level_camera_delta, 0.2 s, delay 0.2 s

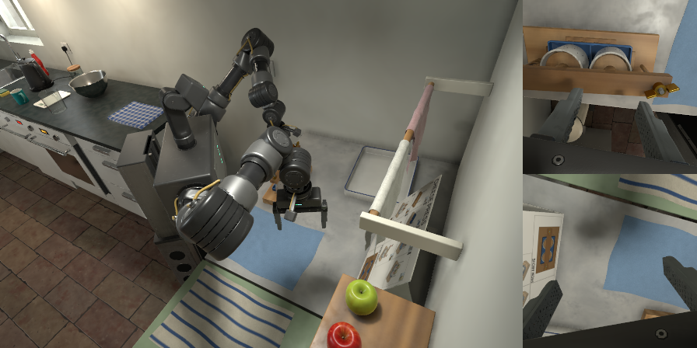R 10 695 561, 0 100 0, -100 0 6, 110. L -41 811 1016, 0 100 1, -61 1 -79, 58. Base. Camera 1026, -10 66 75, 99 14 0

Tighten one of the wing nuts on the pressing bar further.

R500500500 L482506465500464500500 B500500500
